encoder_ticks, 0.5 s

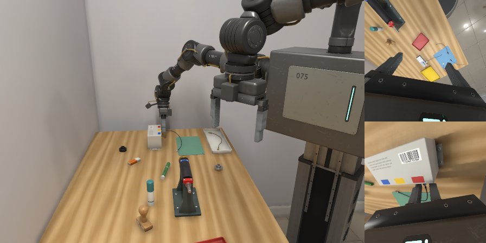R joints 60 107 -129 62 -20 50 -71, 49 -798 52, 20 23 -95, -61 -73 -30, 19. L joints 138 -12 -115 87 -55 49 -166, 451 -75 387, 0 0 -100, 0 100 0, 110. Torso joints 761. Base. Camera 964 261 635, -66 -66 -36, -71 71 0
2728,3260,584,2758,1825,2620,1235,19,3621,1912,743,3033,1419,2605,154,110,761,0,0,2048

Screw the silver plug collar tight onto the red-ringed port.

2531,3253,913,3105,1509,1893,1384,13,3619,1910,742,3031,1419,2604,153,110,762,0,0,2048
